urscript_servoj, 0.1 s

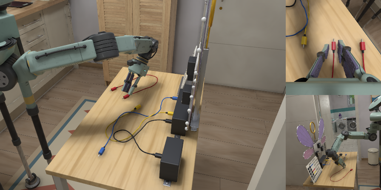R joints -30 104 -117 70 126 -104 21, 488 413 40, -18 -56 -81, -95 32 0, 26. Torso joints 616. Base. Camera 1003 -451 675, -37 74 -55, 89 45 1
servoj([-0.5250, 1.8122, -2.0425, 1.2184, 2.1975, -1.8227, 0.3586])
rq_move(200)
set_torso([0.616])
set_base([0.000, 0.000, 0.0000])

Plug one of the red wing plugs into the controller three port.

servoj([-0.5218, 1.7970, -2.0507, 1.2286, 2.1879, -1.8001, 0.3621])
